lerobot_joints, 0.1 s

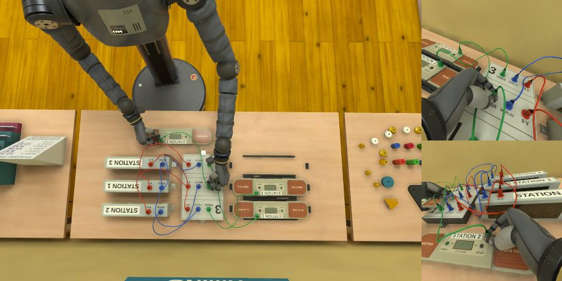R joints -11 11 -30 97 -14 -26 78, 440 -17 43, 27 66 -70, 94 -34 5, 0, tips 18 36 124, 17 56 126, 7 45 62, -10 44 56, -22 42 51. L joints 29 22 -34 58 34 -21 62, 688 191 67, 35 -64 -69, -86 -51 4, 0, tips 14 -38 125, 16 -57 126, 7 -45 63, -10 -43 55, -22 -42 51. Torso joints 807. Base. Camera 663 196 1261, -15 3 -99, 16 99 0
{"right_j1.pos": -10.9, "right_j2.pos": 10.9, "right_j3.pos": -30.3, "right_j4.pos": 97.3, "right_j5.pos": -13.8, "right_j6.pos": -25.8, "right_j7.pos": 77.9, "right_grip.pos": 0, "right_thumb_x.pos": 17.7, "right_thumb_y.pos": 35.7, "right_thumb_z.pos": 124.3, "right_index_x.pos": 16.6, "right_index_y.pos": 55.7, "right_index_z.pos": 125.9, "right_middle_x.pos": 6.5, "right_middle_y.pos": 45.1, "right_middle_z.pos": 62.1, "right_ring_x.pos": -10.2, "right_ring_y.pos": 43.5, "right_ring_z.pos": 55.8, "right_little_x.pos": -21.8, "right_little_y.pos": 41.7, "right_little_z.pos": 50.7, "left_j1.pos": 29.2, "left_j2.pos": 21.6, "left_j3.pos": -34.0, "left_j4.pos": 57.8, "left_j5.pos": 33.9, "left_j6.pos": -20.8, "left_j7.pos": 62.1, "left_grip.pos": 0, "left_thumb_x.pos": 14.4, "left_thumb_y.pos": -37.6, "left_thumb_z.pos": 124.6, "left_index_x.pos": 16.2, "left_index_y.pos": -57.5, "left_index_z.pos": 126.0, "left_middle_x.pos": 6.9, "left_middle_y.pos": -45.0, "left_middle_z.pos": 62.9, "left_ring_x.pos": -10.4, "left_ring_y.pos": -43.4, "left_ring_z.pos": 55.5, "left_little_x.pos": -22.0, "left_little_y.pos": -41.5, "left_little_z.pos": 50.6, "t1.pos": 806.7, "forward.pos": 0.0, "left.pos": 0.0, "turn_left.pos": 0.0}

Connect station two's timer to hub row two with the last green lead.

{"right_j1.pos": -10.8, "right_j2.pos": 10.9, "right_j3.pos": -30.6, "right_j4.pos": 97.8, "right_j5.pos": -13.5, "right_j6.pos": -27.1, "right_j7.pos": 77.5, "right_grip.pos": 0, "right_thumb_x.pos": 18.5, "right_thumb_y.pos": 64.3, "right_thumb_z.pos": 110.8, "right_index_x.pos": 22.1, "right_index_y.pos": 25.7, "right_index_z.pos": 110.4, "right_middle_x.pos": 6.5, "right_middle_y.pos": 45.1, "right_middle_z.pos": 62.4, "right_ring_x.pos": -10.6, "right_ring_y.pos": 42.9, "right_ring_z.pos": 55.6, "right_little_x.pos": -21.3, "right_little_y.pos": 41.5, "right_little_z.pos": 50.9, "left_j1.pos": 28.5, "left_j2.pos": 20.5, "left_j3.pos": -33.4, "left_j4.pos": 56.4, "left_j5.pos": 31.4, "left_j6.pos": -18.8, "left_j7.pos": 62.0, "left_grip.pos": 0, "left_thumb_x.pos": 19.0, "left_thumb_y.pos": -68.6, "left_thumb_z.pos": 110.5, "left_index_x.pos": 21.7, "left_index_y.pos": -27.1, "left_index_z.pos": 110.7, "left_middle_x.pos": 6.9, "left_middle_y.pos": -44.9, "left_middle_z.pos": 63.0, "left_ring_x.pos": -10.6, "left_ring_y.pos": -43.0, "left_ring_z.pos": 55.6, "left_little_x.pos": -21.2, "left_little_y.pos": -40.7, "left_little_z.pos": 51.2, "t1.pos": 806.1, "forward.pos": 0.0, "left.pos": 0.0, "turn_left.pos": 0.0}
